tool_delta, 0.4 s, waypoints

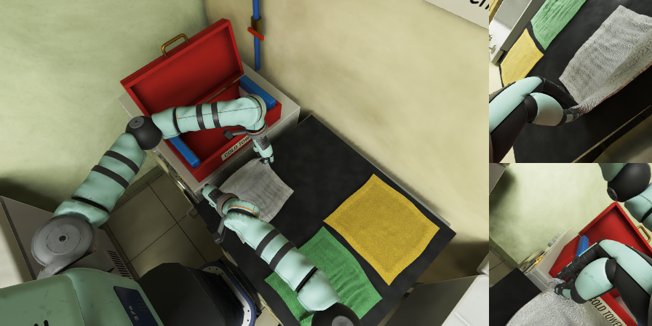R -154 735 242, -21 95 22, -65 -30 69, 0, tips 13 25 104, 20 37 104, 4 38 105. L 0 737 383, -18 95 24, -66 -30 69, 2, tips 13 -43 103, 18 -57 106, 3 -59 104. Base. Camera 1693, -6 90 43, 100 7 0

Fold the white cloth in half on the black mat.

R498427491479501500500t502515496i496494497m500497498 L500426490479500499498t501490496i499509498m500501500 B500500500
